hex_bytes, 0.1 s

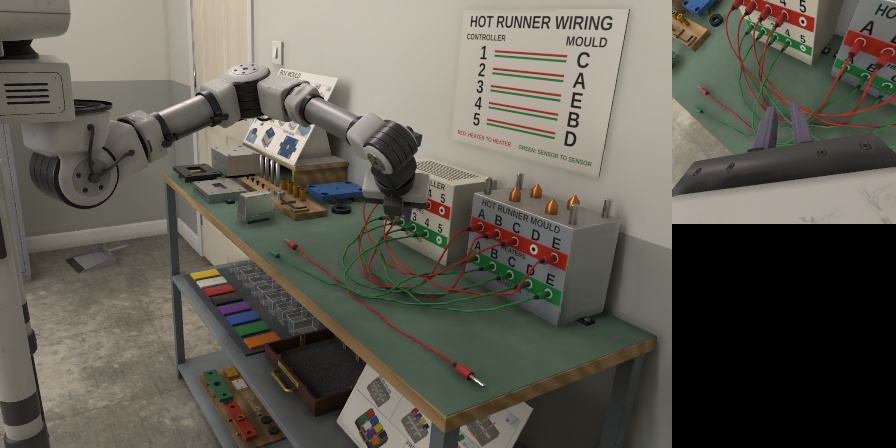R 132 334 1053, 18 70 69, 97 0 -25, 19. Base. Camera 505, 1 32 95, 100 -3 0

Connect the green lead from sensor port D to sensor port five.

82D6FE848889810777D31800800800
